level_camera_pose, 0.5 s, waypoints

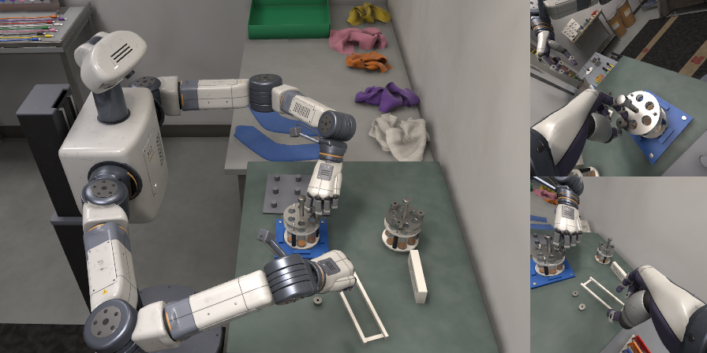R 93 887 703, 2 95 31, 84 -18 51, 23, tips 15 20 124, 15 73 125, 7 44 74, -10 40 66, -22 39 59. L 95 958 985, 0 100 0, 34 0 94, 0, tips 2 -36 124, 29 -58 125, 7 -44 72, -10 -41 64, -21 -40 57. Camera 1069, -3 65 76, 100 4 0
R523722426502595531584482551023t500500500i500500500m500500500r500500500l500500500 L524739496500600500534500594000t500500500i500500500m500500500r500500500l500500500

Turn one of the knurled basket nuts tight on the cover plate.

R523722426502595531584482551024i500500501r500501500 L524740496500600500535500594013t515508499i487492500l499500499
